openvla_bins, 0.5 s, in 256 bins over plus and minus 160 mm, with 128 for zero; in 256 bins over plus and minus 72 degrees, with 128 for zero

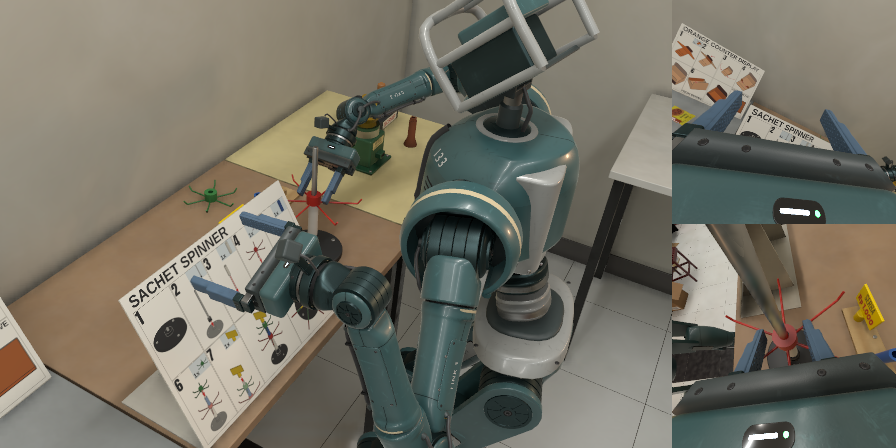R -48 -65 1537, -41 89 -21, -87 -32 36, 51. L -150 37 962, -87 -26 41, 46 -71 53, 110. Base. Camera 1004, 5 -81 -58

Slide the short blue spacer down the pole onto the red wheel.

137 79 141 128 129 129 118 128 128 128 128 128 128 255 128 128 128
